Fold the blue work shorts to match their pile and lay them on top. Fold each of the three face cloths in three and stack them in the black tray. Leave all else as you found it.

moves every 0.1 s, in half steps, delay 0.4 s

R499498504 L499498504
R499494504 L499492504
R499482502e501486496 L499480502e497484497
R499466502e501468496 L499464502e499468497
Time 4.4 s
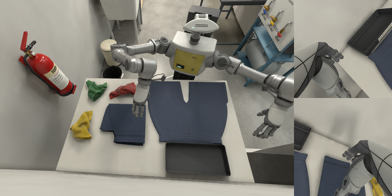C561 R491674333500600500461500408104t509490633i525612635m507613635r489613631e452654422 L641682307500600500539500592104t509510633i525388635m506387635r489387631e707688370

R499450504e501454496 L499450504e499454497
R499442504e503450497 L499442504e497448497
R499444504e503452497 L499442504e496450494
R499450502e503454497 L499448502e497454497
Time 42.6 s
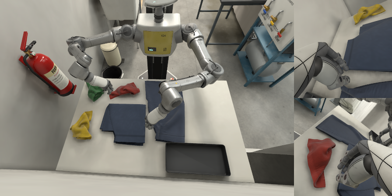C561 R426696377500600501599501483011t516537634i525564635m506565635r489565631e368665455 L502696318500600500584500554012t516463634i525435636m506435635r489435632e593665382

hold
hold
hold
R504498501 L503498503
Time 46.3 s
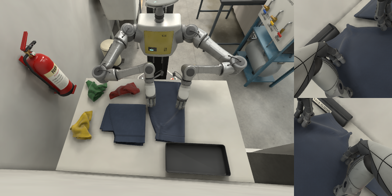C561 R503719367500600498503498400069t512509634i525594636m507594635r489594631e415687403 L549719361499600497523503597069t512492634i525407635m507406635r489406632e642681408

R497508501 L499508502
hold
Lt500500499
Rt500499500
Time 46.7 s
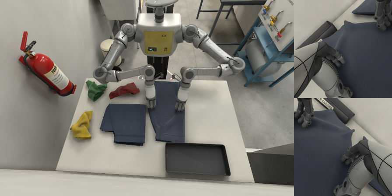C561 R503724367500600498503498400069t512509634i525594636m507594635r489594631e415690404 L549724361499600497523503597069t512492634i525407635m507406635r489406632e642684409

R499500502
Rt500501500i500499500m500498500r500498500 Lt500497500i500502500m500502500r500501500
R499502502t501504500i500496500m500495500r500495500 L499502502t501494501i500506500m500505500r500505500
R499506502r500495500 L499506502503500499500
Rt501504500i500496500m500495500r500495500 Lt501494500i500505500m500505500r500505500
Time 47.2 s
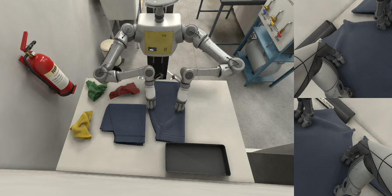C561 R503725367500600498503498400069t512508634i525594636m507594635r489594631e415691404 L549725361499600497523503597069t512492633i525407635m507406635r489405632e642685409

Rt501504500i500495500m500495500r500495500 L498506499t501496500i500505500m500505500r500505500
Rt501505500i500495500m500495500r500495500 Lt501496500i500505500m500505500r500505500
Ri500495500m500495500r500495500 Lt501495500i500505500m500505500r500505500
Rt501505500i500495500m500495500r500495500 Li500505500m500505500r500505500
Rt501505500i500495500m500495500r500495500 Li499505500m500505500r500506500
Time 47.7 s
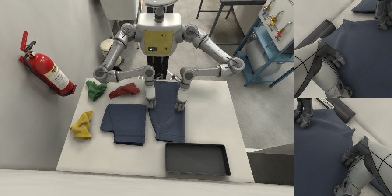C561 R503725367500600498503498400063t512510634i525590636m507589636r489588631e415691404 L549725361500600498523502597061t512489634i525412635m507411635r489411632e642685409

Rt501505500i500495500m500495500r500495500 Lt501495500i499505500m500505500r500506500
Rt501506500i500494500m500494500r500495500 Lt501495500i500505500m500505500r500506500
Ri500494500m500494500r500495500 Lt501494500i500505500m500505500r500506500
Rt501506500i500494500m500494500r500495500 Lt501494500i500505500m500505500r500506500
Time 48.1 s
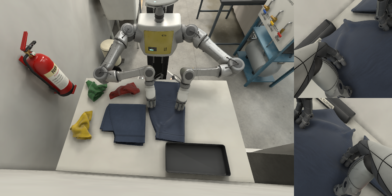C561 R503725367500600498503498400056t512511634i525584636m507584636r489581631e415691404 L549725361500600498523502597055t512487634i525417635m507416635r489418632e642685409

Rt501506500i500494499m500494499r500495500 Lt501494500i500506500m500505500r500506500
Rt501506500i500493499m500494499r500495500 Lt501494500i500506500m500505500r500506500
Rt501506500i500494500m500495500r500495500 Lt501494500i500506500m500505500r500506499
Rt501506500m500496500r500495500 Lt501494500i499506500m500505500r500506499
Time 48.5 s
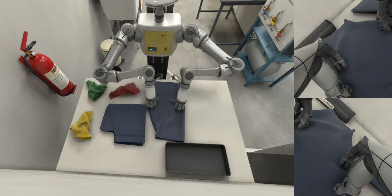C561 R503725367500600498503498400048t513514634i525579636m507578636r489576631e415691404 L549725361500600498523502597049t513486634i525422636m507420635r489424632e642685409

Rt501506500i500495500m500495500r500495500 Lt501494500i499506500m500505500r500506500
Rt501506500i500494500m500495500r500495500 Lt501494500i500507500m500505500
Rt501507500i499494500m500495500r500495500 Lt501493500i500507499m500506500r500505500
Rt501507500i499494500m500495500r500495500 Lt501493500i500508499m500506500r500506500
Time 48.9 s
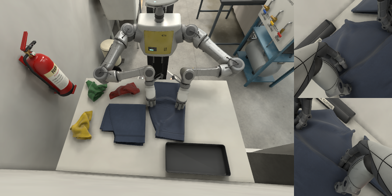C561 R503725367500600498503498400037t513518634i525572636m507571635r489568631e415691404 L549725361500600498523502597038t513482634i525428636m507426635r489433631e642685409

Rt501507500i499493499m500495500r500495500 Lt501493500i499507499m500506500r500506500
Rt501507500i500493499m500495500r500495500 Lt501492500i499506500m500506500r500506500
Rt501507500i500494500m500495500r500495500 Lt501492500i499506500m500506500r500506500
Rt501508500i500495500m500495500r500495500 Lt501491500i500507500m500506500
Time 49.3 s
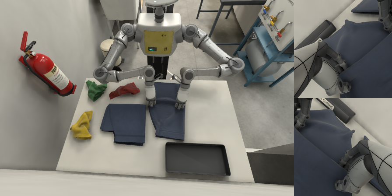C561 R503725367500600498503498400029t514522634i525567636m507567635r489563631e415691404 L549725361499600498523502597030t514478634i525433636m507431636r489439632e642685409

Rt501508500i500494500m500495500r500495500 Lt502491499i500507499m500506499
Rt502509500i500493499m500494500 Lt501493499i500508498m500507499
Rt501504499i499493498m500494499 Lt501496499m500507499
Rt501508499i499496499m499498499 Li499502499m500506499
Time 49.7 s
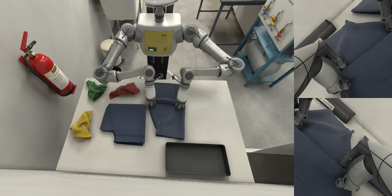C561 R503725367500600498503498400016t515528635i525560636m507560636r489556632e415691404 L549725361500600498523502597016t515472635i525441636m507438636r489447632e642685409

Rt503525493i497488496m499494497 Lt502487497i498506498m499503498
Rt505541484i494480491m499490494 Lt504469490i496514494m499507496
Rt507549475i492474486m499486492 Lt506455481i494522489m499511494
Rt507548475m498485492 Lt507452476i492524487m499513493
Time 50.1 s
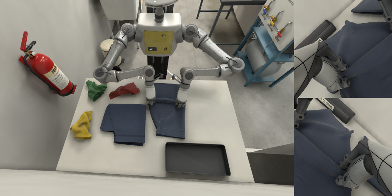C561 R503725367500600498503498400010t515529635i526555636m507555636r489552632e415691404 L549725361500600498523502597009t515470635i526446636m507444636r489448632e642685408

Rt507547476 Lt507453476
R497502501t507547476i491474486m498484492 L499502502t507453476i492526486m498514493
R497494501t507548475 L501494503t507453477e504492501
R497484501t507548475m495483492 L502484501t507453476e503484499
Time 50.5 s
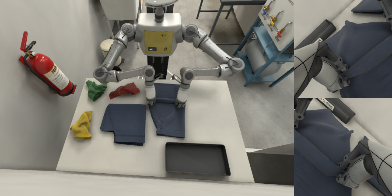C561 R503725367500600498503498400004t516534635i526553635m506556636r489552632e415691404 L549725361500600498523502597005t516467635i526447635m508445635r489447632e642685408

R499474502t507548475 L499472502t507453476e501482496
R499466504t507548475m496482491 L499464502t507453476e498478493
R499460504t507549475 L501460503t507453476
R497460501t507549475 L499460502t507453476
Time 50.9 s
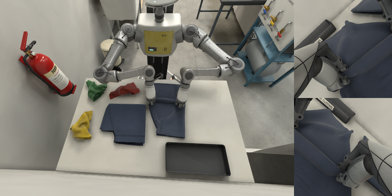C561 R503724367500600498503498400004t516535635i526553635m509557636r489553632e415690404 L549724361500600499523501597004t516466635i526446636m502446635r489448632e642683408

R497462501t507549475 L499462502t507453476
R497462501t507549475m496481490 L499462502t507453476
R499464502t507549474e499476496 L499464502t507453476
R499470502t507549474e497476497 L499470502t507453476
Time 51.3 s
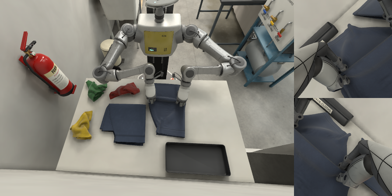C561 R503717367500600498503498400004t516535635i526553635m509557637r489553632e416686403 L549718361500600498523502597004t516466635i526446636m502446635r489448632e642678407

R499478502t507549474m496481490 L499476502t507453476
R499488504t507549474 L499486502t507453476
Rt507549474 L499492502t507453476
R497496501t507549474 Lt507453476
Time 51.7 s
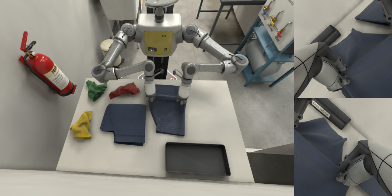C561 R503710367500600498503498400003t516535635i526553635m509557637r489553632e416681402 L549710361500600498523502597004t516466635i526446636m502446635r489448632e642674407

Rt507549474 Lt507453476
Rt507549474 Lt507453476
R499494502t507549474 L499494502t507453476
R499482502t507549474e494470498 L499482502t507453476
